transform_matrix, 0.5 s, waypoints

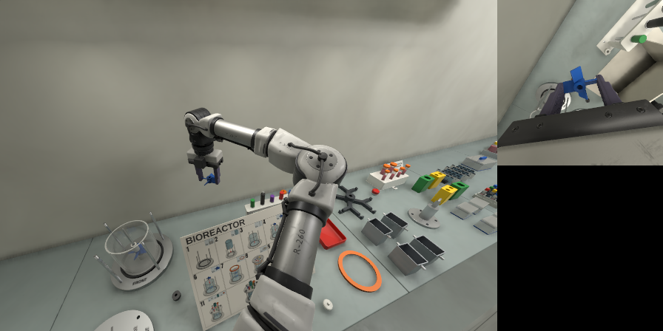R 764 -60 303, 0 0 -100, -60 -80 1, 59. Base. Camera 257 -33 694, 78 -28 -56, -34 -94 0
matrix: 0.801 -0.598 -0.004 0.764 -0.598 -0.801 -0.005 -0.060 -0.001 0.006 -1.000 0.303; gripper: 0.059
base: 0.000 0.000 0.000

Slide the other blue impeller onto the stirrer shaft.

matrix: 0.801 -0.598 0.000 0.761 -0.598 -0.801 -0.007 -0.058 0.005 0.006 -1.000 0.306; gripper: 0.049
base: -0.104 0.052 -0.002
